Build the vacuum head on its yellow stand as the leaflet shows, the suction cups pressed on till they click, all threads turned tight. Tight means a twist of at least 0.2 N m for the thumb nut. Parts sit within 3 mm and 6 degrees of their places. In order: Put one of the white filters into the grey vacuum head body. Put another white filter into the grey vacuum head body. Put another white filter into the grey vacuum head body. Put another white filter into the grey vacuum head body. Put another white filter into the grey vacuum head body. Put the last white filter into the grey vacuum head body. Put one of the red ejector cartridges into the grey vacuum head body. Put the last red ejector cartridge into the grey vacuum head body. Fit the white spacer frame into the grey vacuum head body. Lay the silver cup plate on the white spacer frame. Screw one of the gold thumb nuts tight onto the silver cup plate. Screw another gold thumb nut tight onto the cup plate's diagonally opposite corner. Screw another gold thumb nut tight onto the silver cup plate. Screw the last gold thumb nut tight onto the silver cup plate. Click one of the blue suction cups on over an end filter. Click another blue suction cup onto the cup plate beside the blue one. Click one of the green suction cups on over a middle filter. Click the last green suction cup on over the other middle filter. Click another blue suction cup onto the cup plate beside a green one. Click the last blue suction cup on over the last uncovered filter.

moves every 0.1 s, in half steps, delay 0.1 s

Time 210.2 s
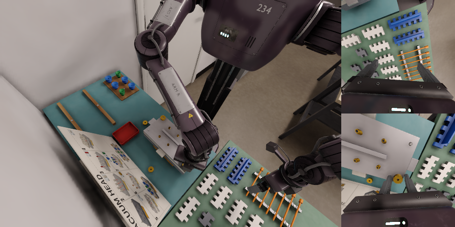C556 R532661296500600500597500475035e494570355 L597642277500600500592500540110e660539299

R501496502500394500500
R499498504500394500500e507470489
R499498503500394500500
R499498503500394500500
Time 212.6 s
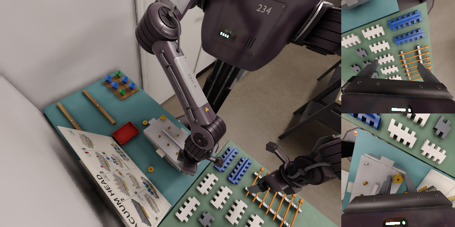C556 R532661296500600500487500401035e498551350 L597642277500600500592500540110e660539299

R499498503500482500500
hold
R499498503500500500482
hold
hold
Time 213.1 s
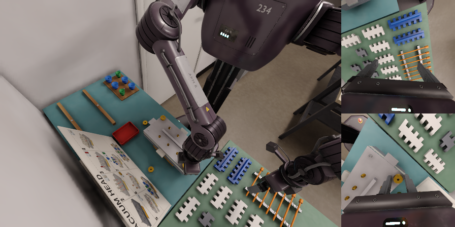C556 R532661296500600500504500400035e498551350 L597642277500600500592500540110e660539299

hold
hold
hold
R499498503497508499492
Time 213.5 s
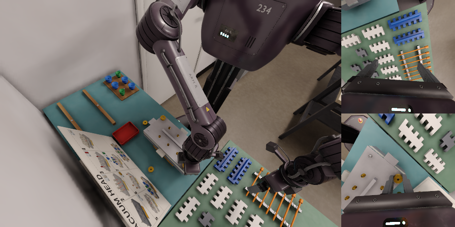C556 R531661296500600500504500400023e498551350 L597642277500600500592500540110e660539299

R499498503497532499500
R499498503500558500500
R499498503500584500500
R499498503500602500500
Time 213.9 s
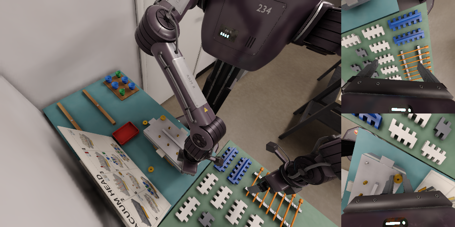C556 R531661296500600500472500404023e497553350 L597642277500600500592500540110e660539299

R499498503498608501500
R499498503498610501500
R499498503499610498500
R499498503499610498500
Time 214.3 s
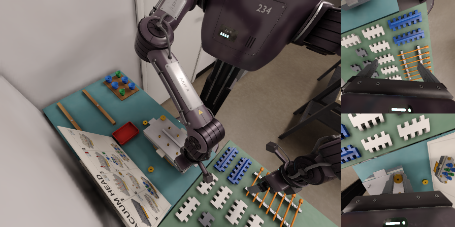C556 R531661296500600500411500455023e495560352 L597642277500600500592500540110e660539299

R499498503500610500500
R499498503500610500500
R499498503498610501500
R499498503498610501500
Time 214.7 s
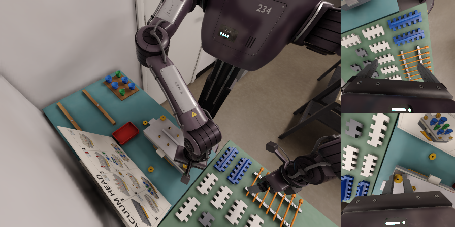C556 R532661296500600500407500536023e494566354 L597642277500600500592500540110e660539299

R499498503500610500500e507510502
R499498503500602500500
R499498503500574500500e506498498
R499498503500550500500
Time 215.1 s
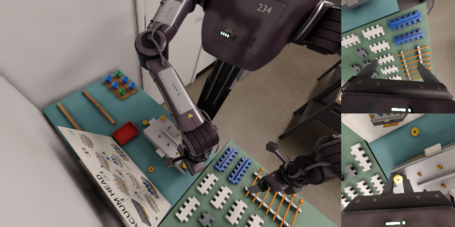C556 R532661296500600500464500593023e494570355 L598642277500600500592500540110e660539299

R499498503500538500500e507496495
R499498503500536500500
R499498503500536500500
R499498503500542500500e506498498
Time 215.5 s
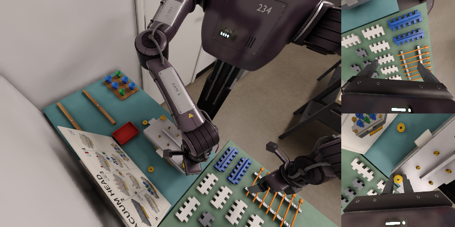C556 R532661296500600500489500599023e494570355 L598642277500600500592500540110e660539299

R499498503500570500500e505492496
R499498503500596500500e504496499
R499500503500606500500e506498498
R499500503500604500500e506498498
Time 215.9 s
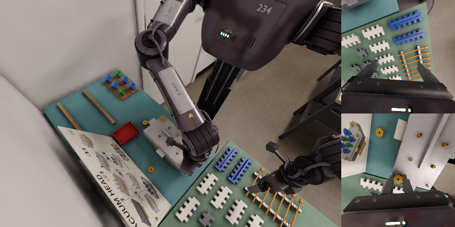C556 R532661296500600500546500589023e494570355 L598642277500600500592500540110e660539299

R499500503500584500500
R499498503500564500500e504498499
R499498504500556500500
R499498504500556500500
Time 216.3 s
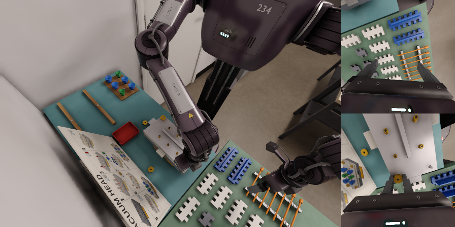C556 R532661296500600500588500547023e494570355 L597642277500600500592500540110e660539299

R499498504500556500500e507496495
R499498504500550500500
R499498503500530500500
R499498504500492500500
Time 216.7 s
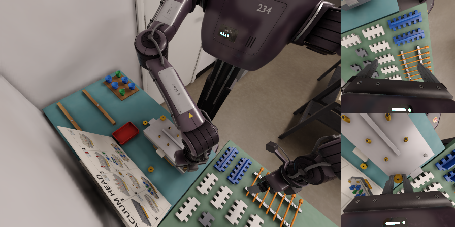C556 R532661296500600500599500512023e494570355 L597642277500600500592500540110e660539299

hold
hold
hold
hold
R499498504500524500500
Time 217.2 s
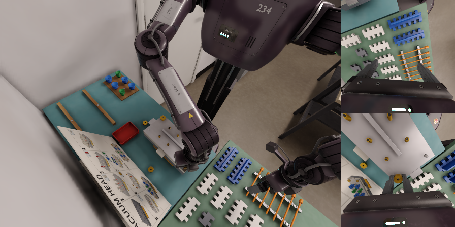C556 R532661296500600500599500517023e494570355 L597642277500600500592500540110e660539299

R499498504500546500500e507496495
R499498503500544500500
R499498503500532500500
hold
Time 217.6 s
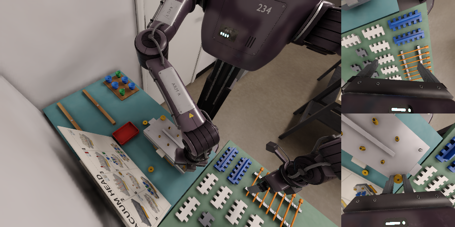C556 R532661296500600500600500492023e494569355 L597642277500600500592500540110e660539299

R499498503500508500500
hold
hold
R499498503498530501500
R499498503498552501500
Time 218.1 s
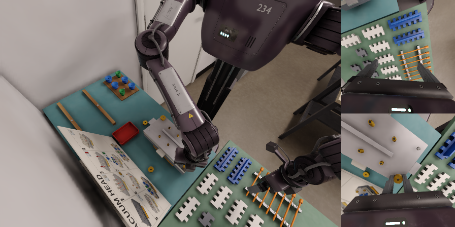C556 R532661296500600500599500488023e494570355 L597642277500600500592500540110e660539299

R499498504500546500500
R499498504499532498500
R499498504500518500500
hold
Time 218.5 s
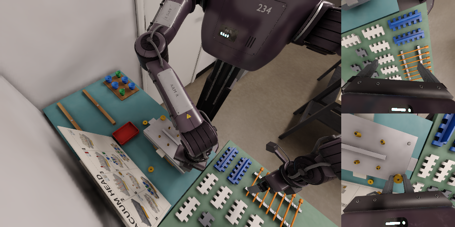C556 R532661296500600500591500459025e494572356 L597642277500600500592500540110e660539299

R499498503500502500500
hold
R499498503500502500511
hold
L499498503
hold
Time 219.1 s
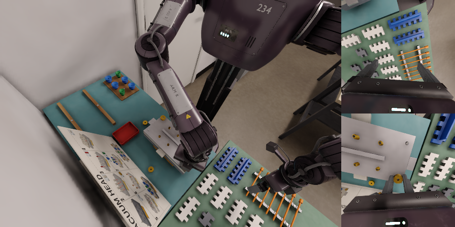C556 R532661296500600500590500457025e494572356 L597642277500600500592500540110e660539299

hold
hold
R501496504
R501486504e502482493
R498474505500498500504e495474493
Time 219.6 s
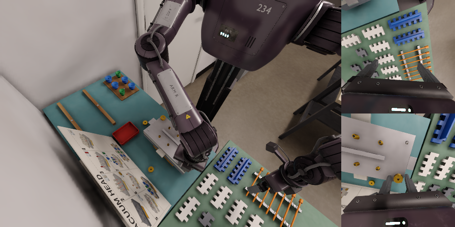C556 R531661296500600500590500456036e494572356 L597642277500600500592500540110e660539299

R487464505500490500500e486468497
R474464505500478500500e482468498
R461480504500456500500
R453502504500440500500
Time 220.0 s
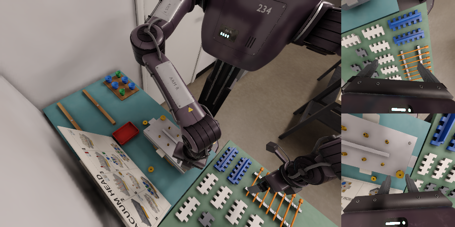C556 R529654296500600500593500464040e490566355 L598642277500600500592500540110e660539299

R446514505500434500500
R444518503500432500500
R444518503500430500500
R444518503500430500500
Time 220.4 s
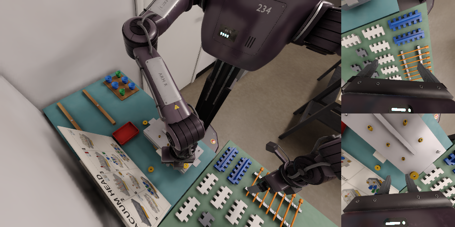C556 R518657296500600500599500512040e485563358 L597642277500600500592500540110e660539299

R448520504499432498500e491486503
R453522504497432499500
R456520503498432501500
R461522504500436500500
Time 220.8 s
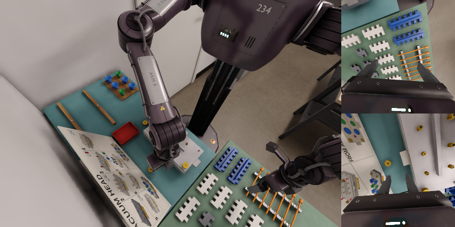C556 R506662296501600500580500560040e482560359 L597642277500600500592500540110e660539299

R463532503500452500500
R463542505498470501500
R474546505498486501500
R484542504
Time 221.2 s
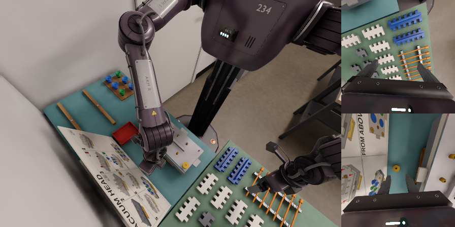C556 R498669296501600500552500585040e482562359 L597642277500600500592500540110e660539299

R495530504
R499518503
R501508504
hold
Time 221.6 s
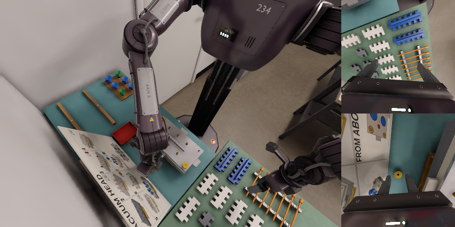C556 R496677296500600500551500586040e485567359 L597642277500600500592500540110e660539299

hold
hold
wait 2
R499506503
R499516503
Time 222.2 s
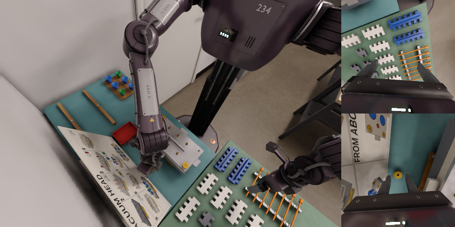C556 R496677296500600500551500586040e485567359 L597642277500600500592500540110e660539299

R499524504
R499528504
R499522503
R499512504500500500460
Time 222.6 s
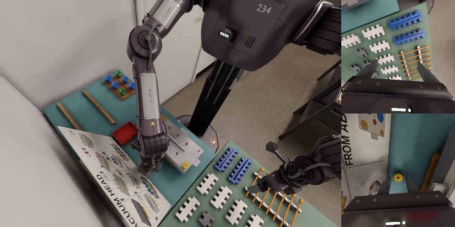C556 R496683296500600500551500586040e489571358 L597642277500600500592500540110e660539299

R499504504
hold
hold
hold
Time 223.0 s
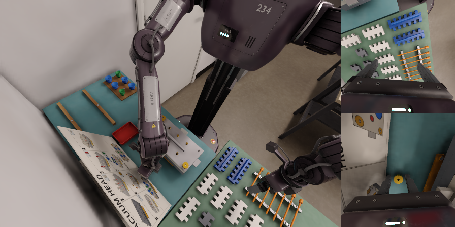C556 R496684296500600500551500586040e489572358 L597642277500600500592500540110e660539299

hold
hold
hold
R499496504
R499484504
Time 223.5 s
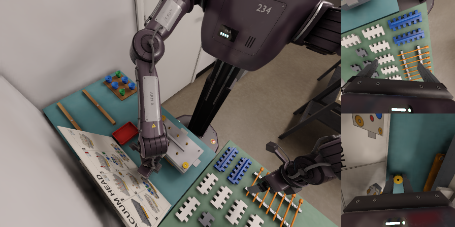C556 R496684296500600500551500586023e489572358 L597642277500600500592500540110e660539299

R499470504
R497450514500496500500e470462505
R494436525500488500500
R494448525500464500500
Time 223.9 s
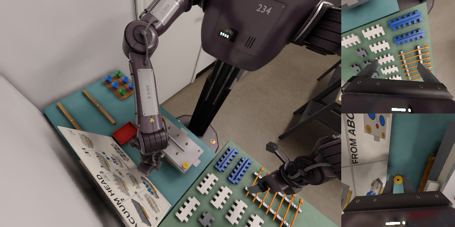C556 R495676297500600499549500587023e485567359 L597642277500600500592500540110e660539299

R496468525500440500500
R496480525500430500500
R496480523500430500500
R495482527502430499500e495462498
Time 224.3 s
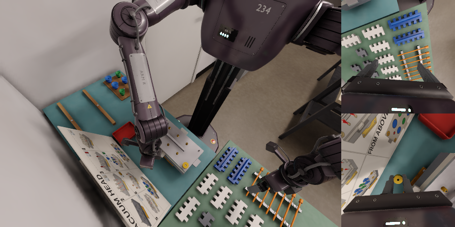C556 R494668303500600499500501600023e476556362 L597642277500600500592500540110e660539299

R494482530500430500500e491462503
R494482532500428500500e483480512
R493484532500428500500e481486513
R493484532500430500500e480490516
